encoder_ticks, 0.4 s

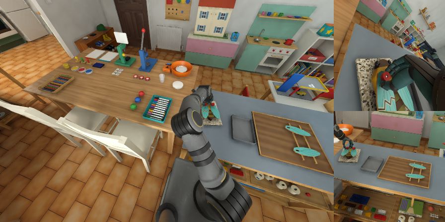R joints -57 59 -61 86 32 36 38, 595 81 59, -1 1 -100, 79 -61 -2, 27, tips 12 19 105, 18 58 106, 4 59 105. Torso joints 487. Base. Camera 10 184 671, 57 19 -80, 32 -95 0
1402,2725,1348,3029,2416,2460,2476,27,12,19,105,18,58,106,4,59,105,487,0,0,2048

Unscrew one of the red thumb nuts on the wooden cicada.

1385,2771,1310,2995,2411,2517,2567,4,12,21,105,17,52,105,4,50,105,488,0,0,2048
